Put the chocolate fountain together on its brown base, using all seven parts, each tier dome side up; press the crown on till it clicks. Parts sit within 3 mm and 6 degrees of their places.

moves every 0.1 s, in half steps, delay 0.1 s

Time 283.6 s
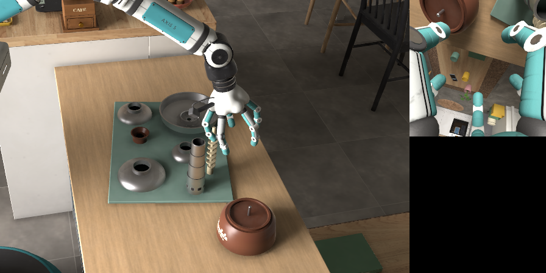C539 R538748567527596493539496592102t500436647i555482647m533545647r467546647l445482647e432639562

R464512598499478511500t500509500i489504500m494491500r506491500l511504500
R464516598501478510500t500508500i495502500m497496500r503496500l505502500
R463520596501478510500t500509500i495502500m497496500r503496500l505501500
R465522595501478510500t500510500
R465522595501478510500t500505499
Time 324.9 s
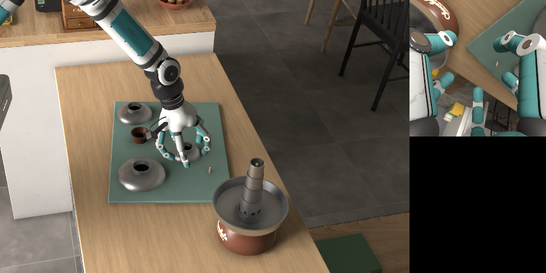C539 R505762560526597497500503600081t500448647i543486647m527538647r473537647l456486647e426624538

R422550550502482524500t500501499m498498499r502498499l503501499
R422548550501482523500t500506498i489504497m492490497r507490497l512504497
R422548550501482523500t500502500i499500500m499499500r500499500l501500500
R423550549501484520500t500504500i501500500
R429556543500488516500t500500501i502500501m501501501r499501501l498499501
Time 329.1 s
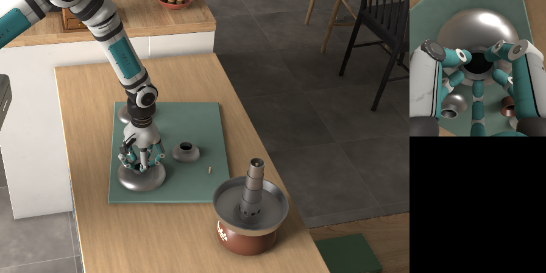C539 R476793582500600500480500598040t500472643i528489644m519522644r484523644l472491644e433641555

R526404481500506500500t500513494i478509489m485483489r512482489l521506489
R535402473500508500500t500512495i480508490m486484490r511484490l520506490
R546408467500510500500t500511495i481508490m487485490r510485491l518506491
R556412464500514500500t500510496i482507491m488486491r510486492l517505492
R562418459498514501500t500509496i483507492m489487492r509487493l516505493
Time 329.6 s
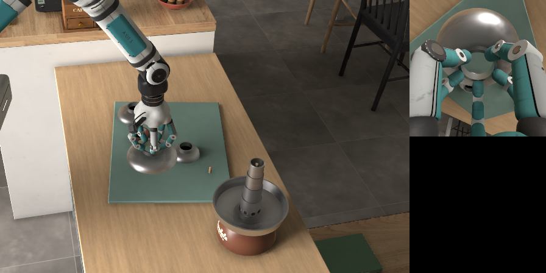C539 R487768574500600500488500599041t500472644i528489645m519522644r484523644l472491644e427628544

R564422455498514501500t500508496i484507492m489488493r508488493l515505493
R566426455500514500500i486506493m490489493l514504493
R568430453500514500500t500507497i487506494m491490494r507490494l513504494
R571432451500514500500t500506497m491491494
R573436450499514498500r507490495l512504495
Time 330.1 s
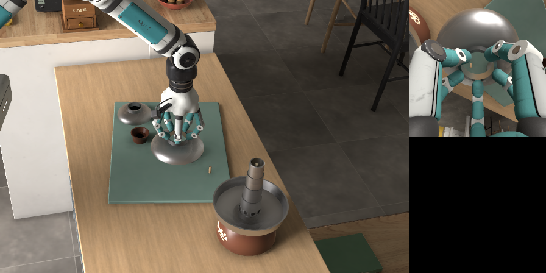C539 R506749562499600500502500600041t500472644i528489645m519522644r484523644l472491644e428625535

R574438448499514498500i488505495m491491495r507491495
R574440448500514500500
R576442447500514500500r507491495
R577444446500514500500
R578446447499514498500
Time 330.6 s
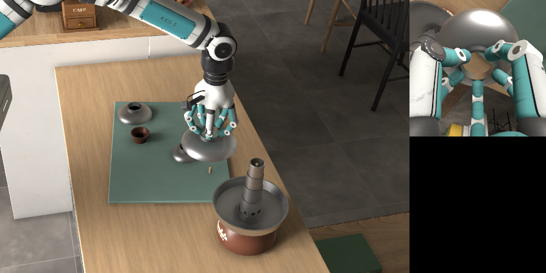C539 R527733548499600500515500599041t500472644i528489645m518523645r483523644l472491645e435630529

R580452446500514497500t500506498m492491495l512503495
R582464445502514499500
R580478443500510500500
R567504452500506500500t500505497m492492495r506492495l511503495
R547532466499504498500i489505495l510503495
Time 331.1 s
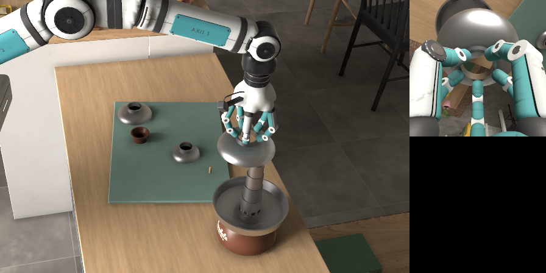C539 R548726534499600500525500597041t500472645i529489645m518523645r483523644l472491645e448648523

R527546480t500504498i490505495m493493496r506493496l510503496
R509544492t500505498r506492496
R500532497t500506498i488505494m492491495r507491495l512504495
hold
R496500498502500499500
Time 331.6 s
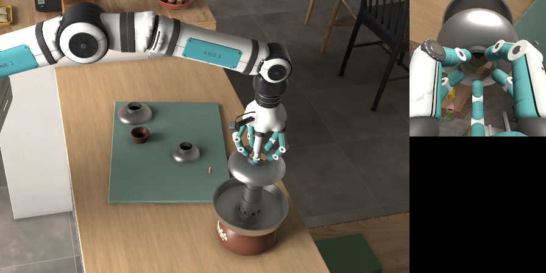C539 R552736531500600500526501597042t500471644i529489645m518523645r483523645l471491645e451655522

hold
Rm492492495l511504495
R499502498t500505498i489505495r506492496
R500510500497500500500m493492496
R499524498496500501500
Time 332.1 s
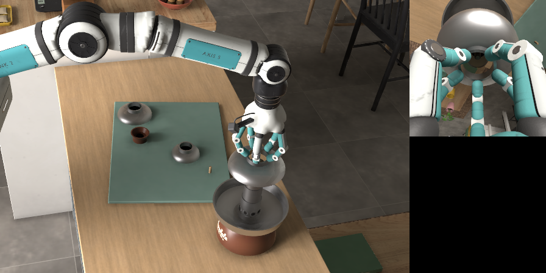C539 R552737531500600499526501597042t500471644i529489645m518523645r483523645l471491645e452656523

R497536500m493493496l510503495
R496546498i490505495
R497550497
R497556497
R497556497
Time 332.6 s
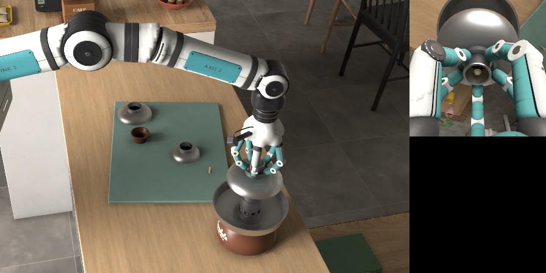C539 R552750531499600498526502597042t500471644i529489645m518523645r483523645l471491645e454662523

R496556498
R496554498
R497550500
R499544498
R499532498
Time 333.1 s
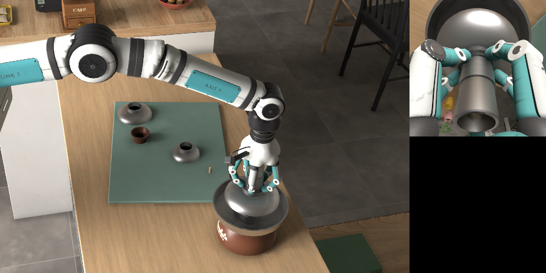C539 R552763531500600498526502597043t500470645i529490645m518523645r483523645l472491645e456669523

R497524500t500508497i487505494m492490494r508490494l512504494
R497508500i486505494m491489494r508489494l513505494
Rt500509496
Ri485505493
R497502500t500507497i488505495m492491495r507491495l512504495
Rt500500499i496502498m498498498r502498498l503501498
Rt500492502i507499501m504507501r495507501l493498501
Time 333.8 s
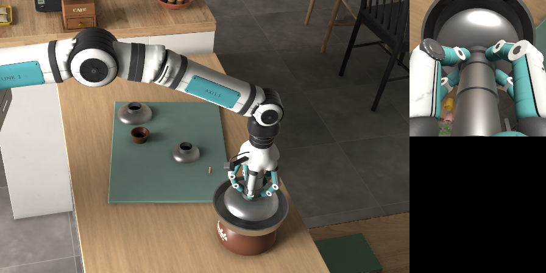C539 R552766531500600498526502597043t500470644i529490645m518523645r483523645l472490645e456670523

Rt500489502i510497502m507510502r493511502l489497502
Rt500489502i512497502m508512503r492512503l488497503
Rt500494501i507498501m505507502r495507502l492498502
Rt500498500m501503500r498502500l497499500
R497496497
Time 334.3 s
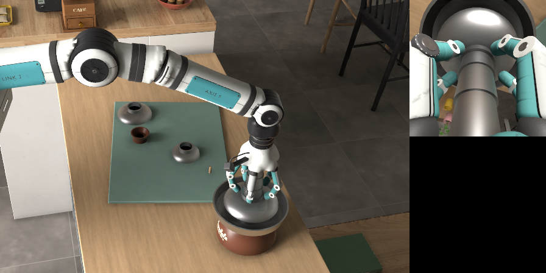C539 R552767532499600498526502597068t500458647i540487647m525534647r475534647l460487647e456670523

R497488497m499499500
R497470497
R497444497
R496418498
R496400498
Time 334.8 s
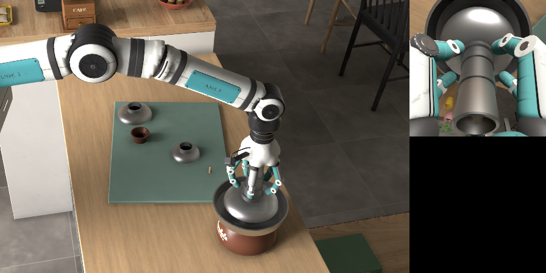C539 R552759531500600498526502597067t500458646i540487647m524533647r475533646l460487646e454664523

R497394500
R489408509499500498500
R477432525497498497500
R460460546495496494500
R447484565491494486500
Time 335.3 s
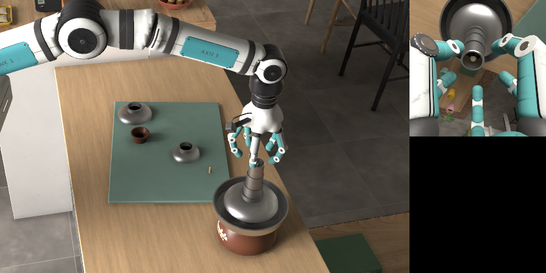C539 R549736535502600497525503597067t500458646i540487647m524533647r475533646l460487646e448648526

R438502578489490481500
R433516582486486477500
R433526582485484473500
R433532582485480473500
R432534581485480473500
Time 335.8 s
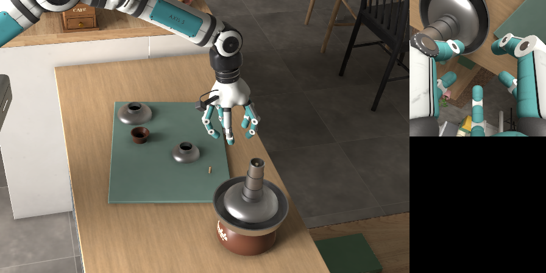C539 R533740557523596486515511598067t500458646i540487647m524533647r475533646l460487646e432630538

R433536579487480472500
R435536581488478471500
R433538582490478472500
R433536582492480475500
R435536581495480481500
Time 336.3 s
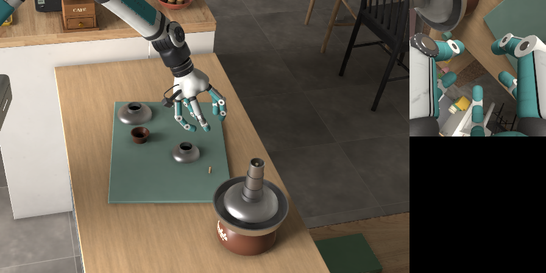C539 R517750580550585482499521598067t500458646i540487647m524533647r475533646l460487646e422627552

R438536578497480490500
R438536578499478498500
R438534578501478507500
R438532578501480517500
R438532578502480524500
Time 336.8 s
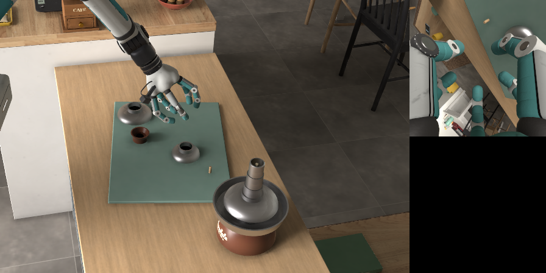C539 R501760603555583491481523595067t500458646i540487647m524533647r475533646l460487646e418631563

R439534580503478529500
R441534579503478531500
R442534580501478533500
R440534581500478534500
R437534581498480535500
